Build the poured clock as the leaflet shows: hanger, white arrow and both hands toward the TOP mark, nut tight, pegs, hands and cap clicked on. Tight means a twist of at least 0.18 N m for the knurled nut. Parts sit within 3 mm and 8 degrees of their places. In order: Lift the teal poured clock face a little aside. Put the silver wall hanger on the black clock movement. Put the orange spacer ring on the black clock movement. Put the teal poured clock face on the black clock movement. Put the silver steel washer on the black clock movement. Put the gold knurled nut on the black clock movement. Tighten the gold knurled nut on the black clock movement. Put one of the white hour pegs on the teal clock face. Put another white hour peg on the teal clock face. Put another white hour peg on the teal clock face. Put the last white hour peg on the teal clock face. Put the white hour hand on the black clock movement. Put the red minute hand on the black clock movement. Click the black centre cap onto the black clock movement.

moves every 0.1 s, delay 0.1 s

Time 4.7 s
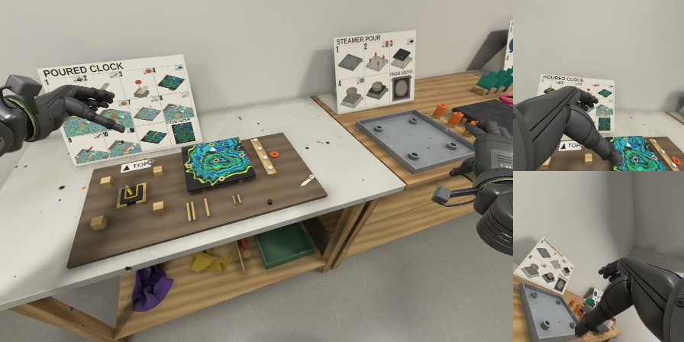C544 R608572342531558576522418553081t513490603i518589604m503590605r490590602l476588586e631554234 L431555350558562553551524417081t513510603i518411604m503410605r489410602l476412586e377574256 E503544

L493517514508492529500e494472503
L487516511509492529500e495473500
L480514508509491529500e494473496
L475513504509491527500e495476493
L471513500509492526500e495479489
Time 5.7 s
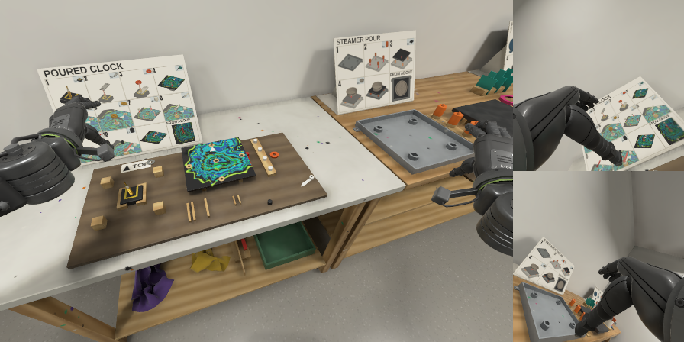C544 R608572342531557576522418553081t513490603i518589604m503590605r490590602l476588586e631554234 L414567356493566574530573438081t513510603i518411604m503410605r489410602l476412586e373555252 E503544

L479510489505496513500e498496486
L483509489504497510500e498497488
L487507491503498508500e498498490
L491505493502499505500
L494503495501499503500
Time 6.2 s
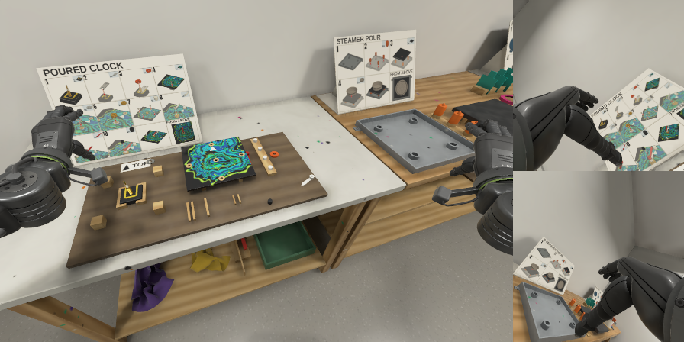C544 R608571342531558576521418553081t513490603i518589604m503590605r490590602l476588586e631554233 L405570352477559578519581444081t513510603i518411604m503410605r489410602l476412586e373552246 E503544

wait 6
L500499498
hold
hold
hold
B501500501
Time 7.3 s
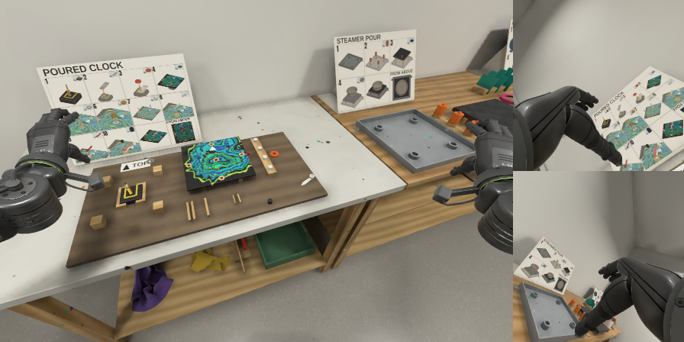C544 R608571342531558576522418553081t513490603i518589604m503590605r490590602l476588586e631554233 L403571350475557578517582445081t513510603i518411604m503410605r489410602l476412586e372551244 E503544

B505503510
B513508526
B522513542
R496500503500500500500 B528517555
B532520564
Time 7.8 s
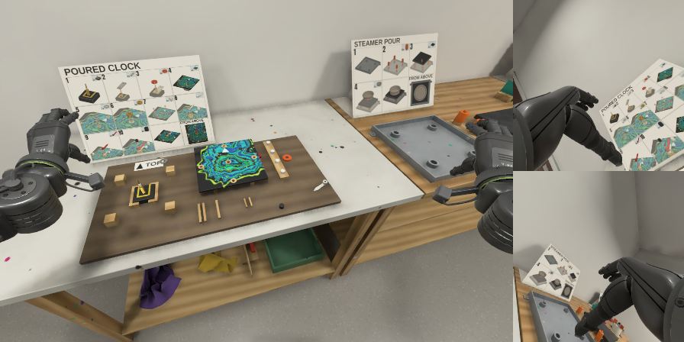C544 R608571342531557576522418553081t513490603i518589604m503590605r490590602l476588586e630554235 L403570351475557578517582446081t513510603i518411604m503410605r489410602l476412586e371552246 E503544

B534521567
B534520566
B530518559
B524515549
B517511534
